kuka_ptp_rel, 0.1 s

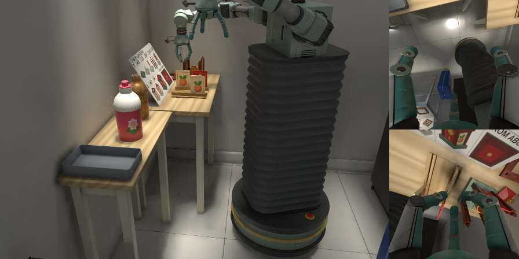R joints 89 73 -96 83 -120 100 -83, 457 -542 941, 0 0 -100, -46 -89 0, 30, tips 0 -23 146, 20 12 146, -20 12 146. L joints 119 22 -90 95 -104 122 -57, 449 69 1202, 0 0 -100, 0 -100 0, 142, tips 0 82 147, 71 -41 147, -71 -41 147. Torso joints 395. Base. Camera 762 1429 1465, -17 -88 -45, -98 19 -2

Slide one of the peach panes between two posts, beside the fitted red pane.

R: PTP_REL {A1 -0.36, A2 -0.05, A3 -0.01, A4 0.14, A5 0.00, A6 -0.57, A7 -0.20}
R: GRIP(30.4)
